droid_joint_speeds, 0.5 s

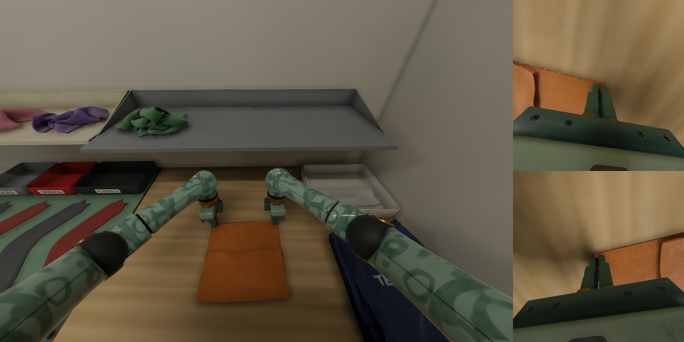R joints 61 4 -64 50 86 -106 -18, 537 -74 18, -8 -1 -100, -100 -3 8, 4. L joints 55 18 -56 65 87 -111 -16, 526 167 18, -8 -1 -100, 100 4 -8, 4. Torso joints 364. Base. Head 0 40. Camera 142 0 610, 76 0 -64, 0 -100 0

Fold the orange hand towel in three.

[-0.11, 0.39, -0.06, 1.05, 0.04, -0.25, 0.65, 1.00, -0.10, 0.34, -0.03, 0.87, 0.05, -0.17, 0.52, 1.00, 0.000, 0.000, 0.000, 0.000, 0.00, 0.00]
